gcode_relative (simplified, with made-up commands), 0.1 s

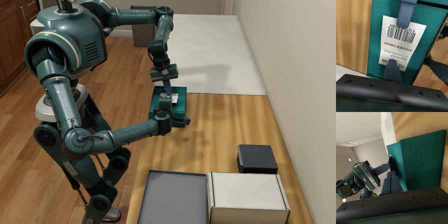R 415 -36 951, -8 98 -18, 2 -17 -98, 0. L 406 61 943, 21 3 -98, -97 -9 -21, 0. Base. Camera 607 -1213 1673, -13 83 -54, 99 16 0

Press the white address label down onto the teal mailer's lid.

T1 G91 G1 X-0.4 Y0.0 Z-0.6 A0.0 B0.0 C0.0 S12.0
T2 G91 G1 X0.0 Y0.0 Z0.0 A0.0 B0.0 C0.0 S0.3
